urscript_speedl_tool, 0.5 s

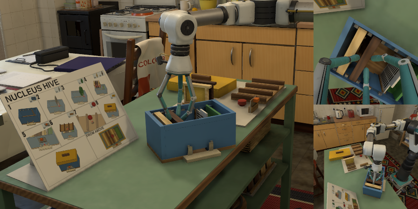R 37 511 1313, -9 100 -1, 94 9 33, 32, tips 0 -24 200, 18 12 199, -19 12 199. Base. Camera 631, -2 34 94, 100 5 0

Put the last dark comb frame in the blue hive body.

speedl(in_tool([0.136, 0.090, -0.064, -0.04, 0.00, -0.25]), a=5)
rq_move(210)
set_thumb([0.000, 0.003, -0.002])
set_index([0.002, 0.000, 0.002])
set_middle([0.000, -0.002, 0.002])
set_base([0.000, 0.000, 0.000])
